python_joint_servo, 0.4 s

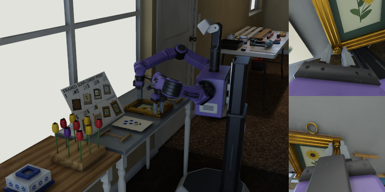R joints 118 9 59 75 99 89 -163, 546 -15 48, 0 0 -100, 19 -98 0, 24. L joints 137 62 52 138 80 92 3, 347 192 46, 2 -2 -100, -60 -80 0, 34. Torso joints 571. Base. Camera -247 2170 881, 31 -89 -34, -94 -33 0
right.servo_j([2.056, 0.150, 1.025, 1.307, 1.725, 1.551, -2.853])
right.gripper.move(0.024)
left.servo_j([2.393, 1.083, 0.912, 2.411, 1.391, 1.607, 0.055])
left.gripper.move(0.034)
torso.move(0.571)
base.move(0.000, 0.000, 0.000)

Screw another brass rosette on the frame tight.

right.servo_j([2.050, 0.150, 1.023, 1.304, 1.724, 1.546, -2.853])
right.gripper.move(0.013)
left.servo_j([2.356, 1.058, 0.943, 2.390, 1.386, 1.646, 0.926])
